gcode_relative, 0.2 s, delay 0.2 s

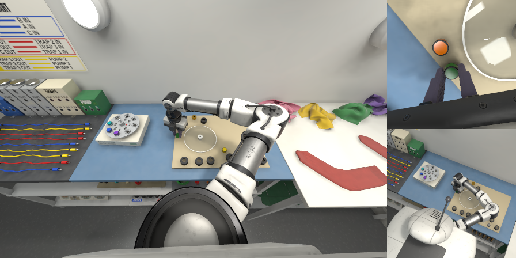R 689 71 34, 0 -1 -100, -39 -92 0, 23. Base. Head -2 50. Camera 247 -3 599, 64 -2 -76, -3 -100 0

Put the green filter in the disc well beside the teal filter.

G91 G1 X12.0 Y38.9 Z20.0 A0.0 B0.0 C0.0 S18.4
